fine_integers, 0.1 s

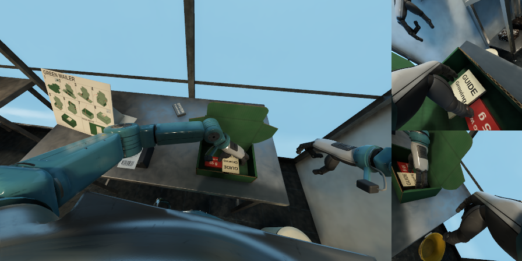R 374 -339 162, 0 0 -100, 88 47 0, 41, tips 15 8 124, 15 85 125, 6 43 74. L 381 -97 37, 0 -2 -100, -5 100 -2, 86, tips 15 4 124, 21 -97 126, 4 -97 126. Base. Head 11 53. Camera 110 14 596, 59 11 -80, 19 -98 0
37398,-33883,16199,16231,26895,37,4129,1501,793,12421,1495,8513,12508,599,4330,7440,38129,-9729,3740,-766,31404,-347,8646,1527,410,12429,2146,-9734,12551,435,-9738,12551,0,0,0,1907,9268

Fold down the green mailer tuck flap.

37374,-33879,16213,16233,26914,15,4107,1499,754,12421,1490,8567,12499,602,4339,7376,38131,-9731,6125,-765,31402,-350,8647,1538,376,12433,2139,-9663,12549,441,-9732,12547,4,-2,1,1902,9268
